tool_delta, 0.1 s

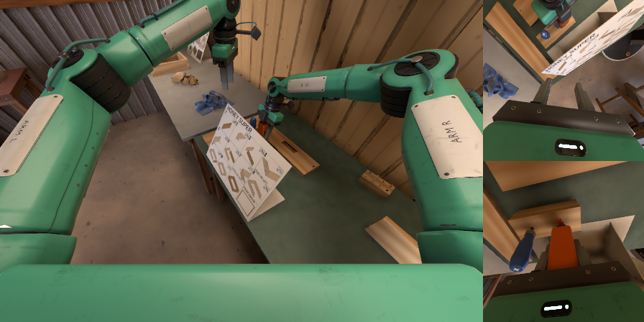R 99 495 576, -21 97 -13, 53 0 -85, 42. L -49 267 587, 0 100 0, -28 0 -96, 48. Base. Head 0 50. Camera 1458, 0 77 64, 100 0 0

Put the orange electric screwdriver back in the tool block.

R501500504500500500490 L500499501500500500500
